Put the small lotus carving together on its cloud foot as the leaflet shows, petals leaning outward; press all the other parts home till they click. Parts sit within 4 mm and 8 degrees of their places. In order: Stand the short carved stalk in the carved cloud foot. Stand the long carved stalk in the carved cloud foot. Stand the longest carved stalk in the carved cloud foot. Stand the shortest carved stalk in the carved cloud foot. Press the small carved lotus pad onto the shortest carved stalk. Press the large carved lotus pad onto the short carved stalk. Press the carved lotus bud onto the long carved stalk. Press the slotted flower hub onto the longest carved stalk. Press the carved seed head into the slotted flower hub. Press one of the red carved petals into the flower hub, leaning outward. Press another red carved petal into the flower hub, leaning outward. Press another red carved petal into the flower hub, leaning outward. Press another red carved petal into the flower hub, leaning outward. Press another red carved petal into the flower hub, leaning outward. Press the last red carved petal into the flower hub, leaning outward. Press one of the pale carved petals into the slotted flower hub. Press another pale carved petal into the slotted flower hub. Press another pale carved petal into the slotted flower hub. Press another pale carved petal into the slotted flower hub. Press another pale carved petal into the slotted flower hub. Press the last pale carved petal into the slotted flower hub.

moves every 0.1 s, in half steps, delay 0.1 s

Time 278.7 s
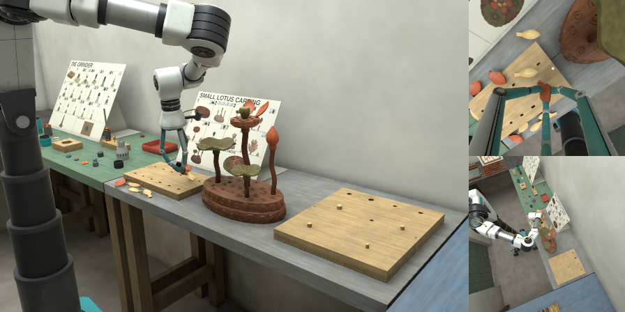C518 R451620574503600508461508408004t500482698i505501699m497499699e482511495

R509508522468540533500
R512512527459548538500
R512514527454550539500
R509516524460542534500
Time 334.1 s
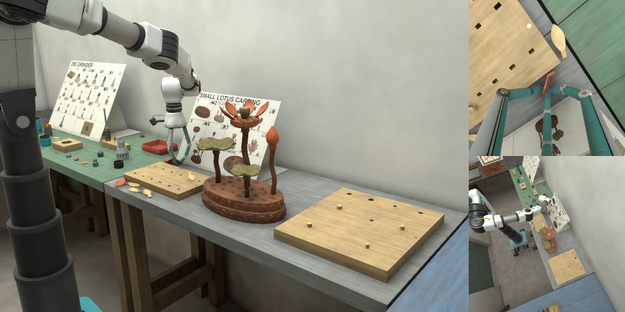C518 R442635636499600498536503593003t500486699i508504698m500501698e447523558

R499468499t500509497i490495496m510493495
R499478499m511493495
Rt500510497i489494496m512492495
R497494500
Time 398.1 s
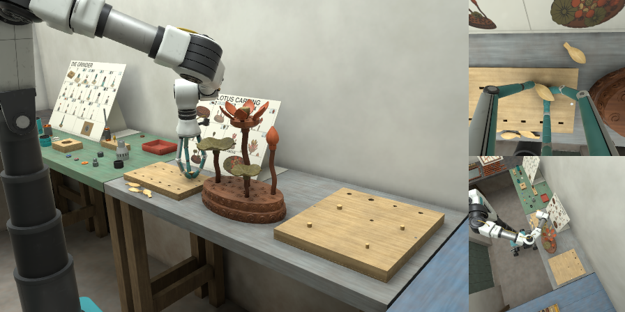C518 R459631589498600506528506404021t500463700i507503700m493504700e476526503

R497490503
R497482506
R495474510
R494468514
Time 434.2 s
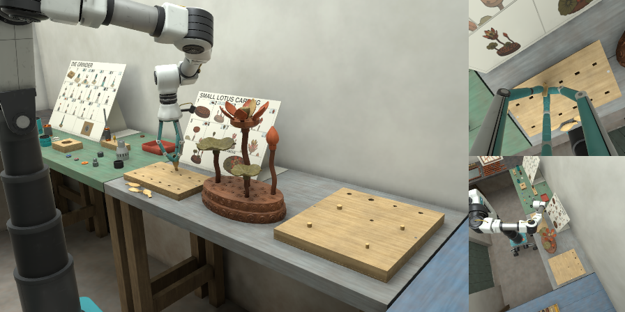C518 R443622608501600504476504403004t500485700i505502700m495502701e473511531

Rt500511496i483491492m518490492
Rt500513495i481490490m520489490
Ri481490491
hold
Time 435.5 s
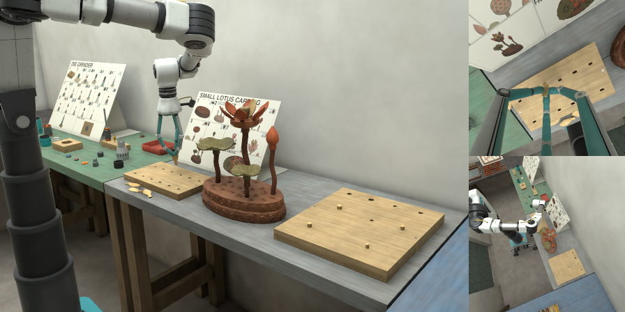C518 R443616608501600504476504403001t500487698i504501699m496501700e474508530

hold
hold
hold
R502488496500502500500
R507476490500506500500
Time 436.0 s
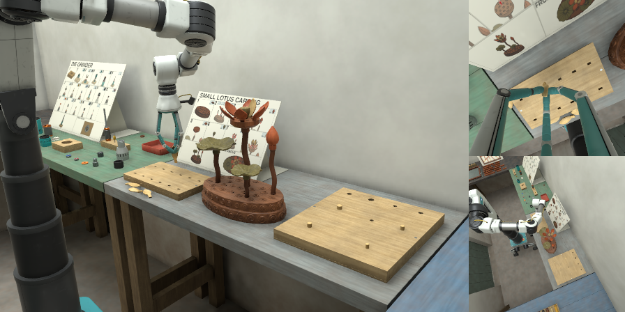C518 R443614608501600504476504403001t500487698i504501699m496501700e474507530

R525450477500516503500
R540426461500526506500
R560404444501538510500
R572390434501546513500
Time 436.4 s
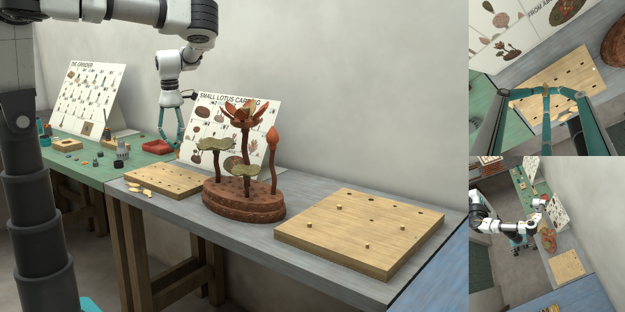C518 R447606604499600504467503406001t500487698i504501699m496501700e479501521

R579384427499550514500
R581380423498552515500
R581380423495554515500e523446383
R581378423495554515500e516448390
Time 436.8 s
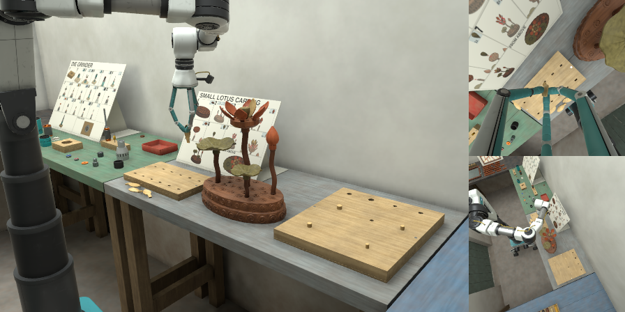C518 R459590594494600505445501416001t500487698i504501699m496501700e484495507

R582378424495554515500e509450394
R582380424495552515500
R582378424492552515500
R582380424492552515500
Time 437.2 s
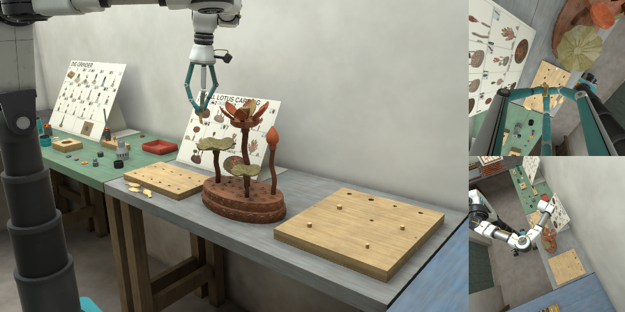C518 R472570581487599506423494437001t500487698i504501699m496501700e486487489

R582382424492552515500
R585384421489554515500
R588398416488556516500
R594416411487560518500
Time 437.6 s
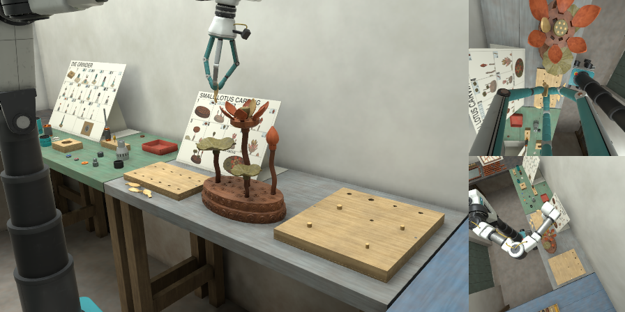C518 R486551569480598507409484463001t500487698i504501699m496501700e485481476

R603444402485564519500e491486454
R606472400484566521500
R594506410484558518500
R575534428487548515500
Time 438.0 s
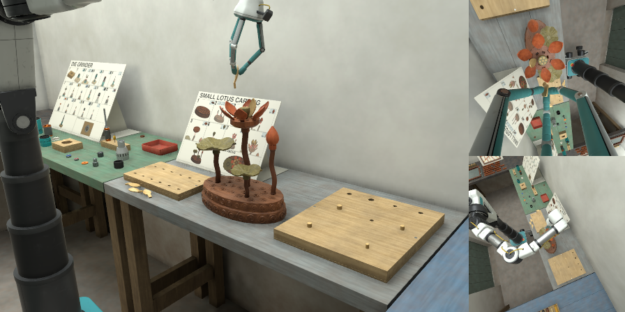C518 R502540554472596508404472498001t500487698i504501699m496501700e483478468

R547556454490530509500
R524566476
R507564490497506500500
R500558497
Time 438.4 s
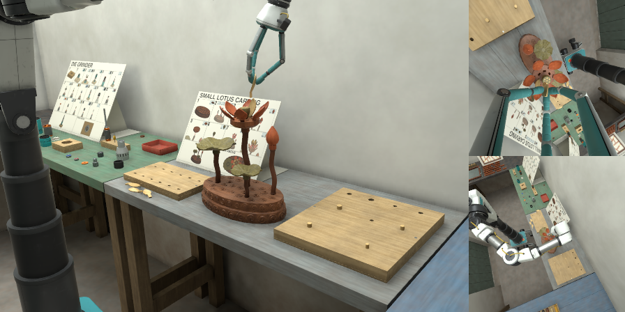C518 R513549544467594509408465521001t500487698i504501699m496501700e483482466

R497544500
R497532500
hold
hold
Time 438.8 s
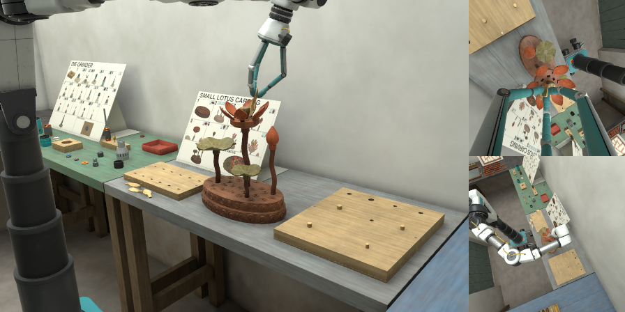C518 R513556544467594509408466521001t500487698i504501699m496501700e483485465

hold
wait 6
R496500501
R497504500
R497508497
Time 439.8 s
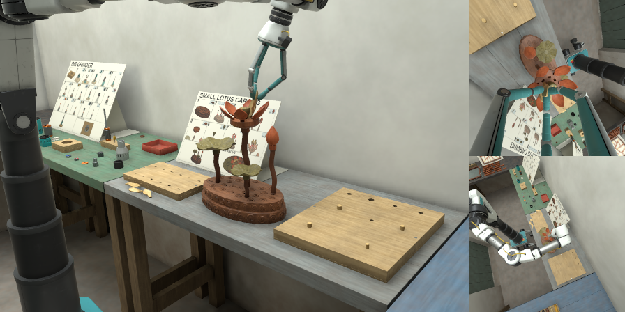C518 R513557544467594509408466521001t500487698i504501699m496501700e483485465

R499510496
R499512496500502500500
R499512499
R496510501
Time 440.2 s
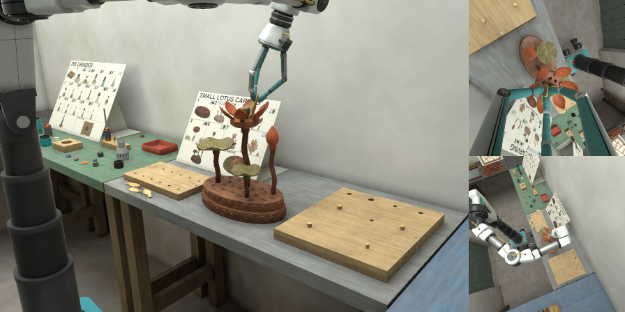C518 R513559543467594509408466522001t500487698i504501699m496501700e483486465

R494510503500500500500
R493508504
R493510504
R494510503
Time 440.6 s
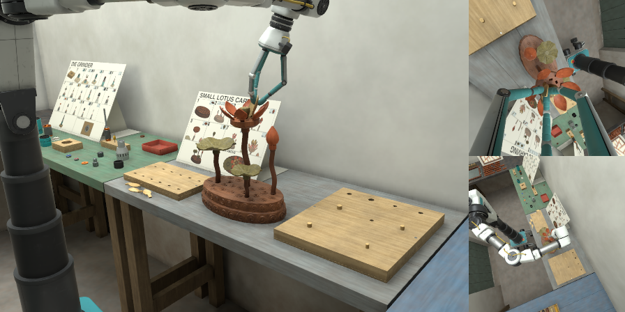C518 R513560544467594509409466522001t500487698i504501699m496501700e483486465

R493512501
R497498500
R494496500
hold
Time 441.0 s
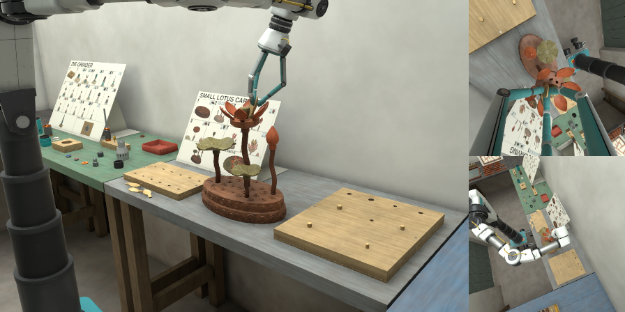C518 R513561544467594509409466522001t500487698i504501699m497501700e483487466

R496498501
hold
hold
R494494500
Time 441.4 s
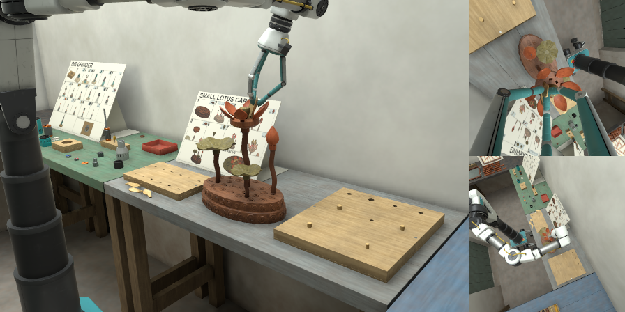C518 R513561544467594509409466522001t500487698i504501699m496501700e483486466

R494488500
R497488497
R500490494500502503500
hold
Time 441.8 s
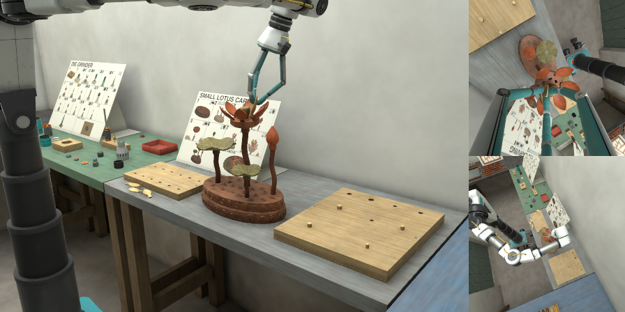C518 R512560544467594509409466522001t500487698i504501699m496501700e483486465

hold
hold
hold
R496500501
R494504503
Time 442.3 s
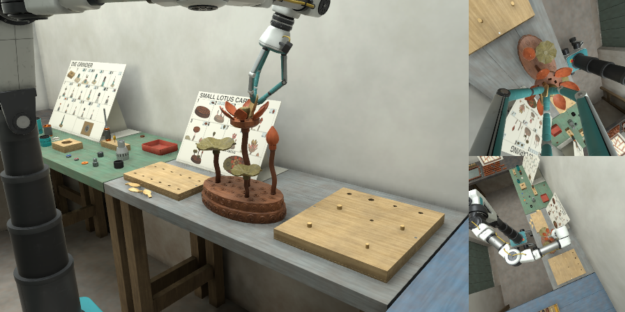C518 R513559543466594509409465522001t500487698i504501699m496501700e483486465

R493506504
R493506504
R493508504
R496510501
